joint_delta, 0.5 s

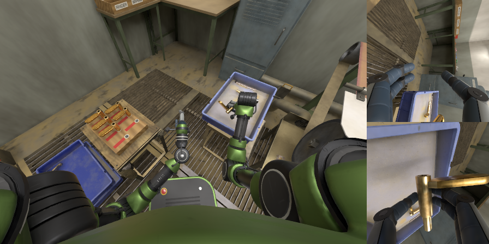R joints 16 12 114 -18 -109 -61, 589 -360 639, 66 11 -75, 50 68 54, 21, tips 0 -25 145, 12 14 146, -12 13 146. L joints -49 -12 114 -106 -43 -99, 512 -10 681, 94 6 -34, 34 -21 92, 51, tips 0 35 145, 12 -34 146, -12 -33 147. Torso joints 292. Base. Head -4 58. Camera 101 -6 1283, 53 -4 -85, -7 -100 0

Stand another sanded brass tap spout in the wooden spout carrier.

R401618340544505367485t500517494i500490496m500488495 L548567396349519533501t500501500i500499500m500500500 B500500500 E500500
